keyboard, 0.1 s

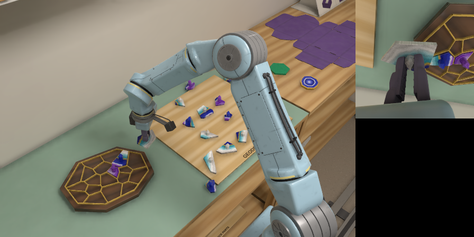R -107 781 752, 0 100 0, -22 0 -98, 12. Base. Camera 884, 0 68 73, 100 0 0

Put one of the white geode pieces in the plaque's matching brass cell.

> a5 s7 q8 x5
